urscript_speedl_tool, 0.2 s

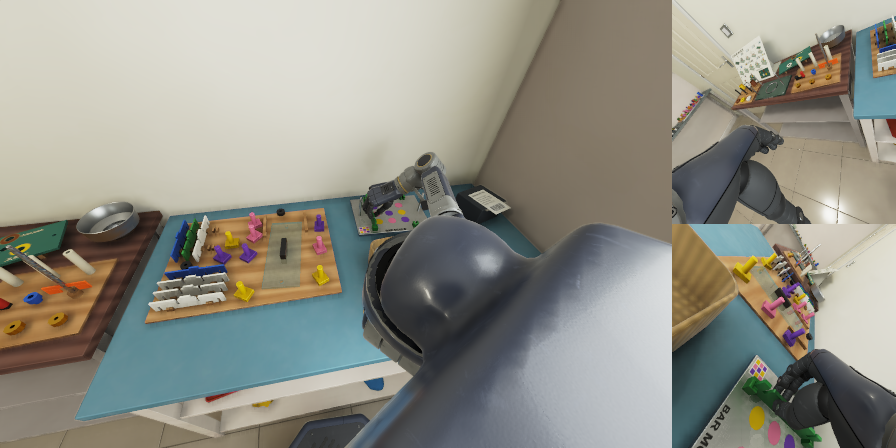R 128 554 620, -15 96 24, -98 -11 -17, 2, tips 15 37 124, 23 54 125, 5 53 126, -10 43 56, -22 41 51. L -496 319 -193, 0 100 0, 79 0 -62, 96, tips 15 12 123, 21 -106 124, 4 -106 125, -13 -107 122, -28 -104 102. Base. Head -52 44. Camera 602, 0 70 72, 100 0 0

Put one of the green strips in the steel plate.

speedl(in_tool([0.003, 0.004, 0.006, 0.00, 0.00, 0.00]), a=5) # right
rq_move(237) # right
set_thumb([0.000, -0.017, 0.002]) # right
set_index([0.004, 0.014, 0.000]) # right
set_middle([0.000, 0.013, 0.002]) # right
set_ring([0.000, 0.000, 0.000]) # right
set_little([0.000, 0.000, 0.000]) # right
speedl(in_tool([0.000, 0.000, 0.000, 0.00, 0.00, 0.00]), a=5) # left
rq_move(0) # left
set_thumb([0.000, 0.000, 0.000]) # left
set_index([0.000, 0.000, 0.000]) # left
set_middle([0.000, 0.000, 0.000]) # left
set_ring([0.000, 0.000, 0.000]) # left
set_little([0.000, 0.000, 0.000]) # left
set_base([0.000, 0.000, 0.00])
set_head([0.00, 0.00])
